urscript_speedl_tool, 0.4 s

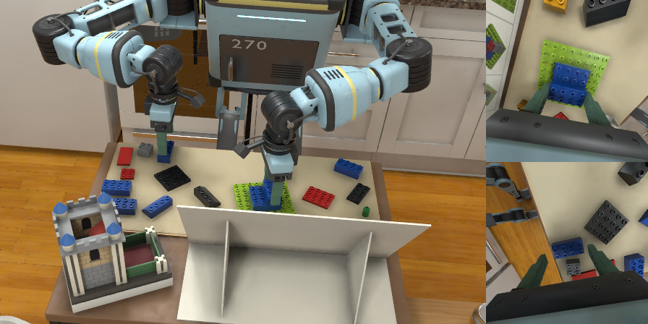R -142 898 1115, 0 100 -1, -8 -1 -100, 77. L 112 902 956, -1 100 -2, -17 2 98, 63. Base. Camera 956, 3 65 76, 100 -5 0

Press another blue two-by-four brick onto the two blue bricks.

speedl(in_tool([0.000, 0.000, 0.000, 0.00, 0.00, 0.00]), a=5) # right
rq_move(76) # right
speedl(in_tool([0.000, -0.001, -0.037, 0.00, 0.00, 0.00]), a=5) # left
rq_move(132) # left
set_base([0.000, 0.000, 0.000])
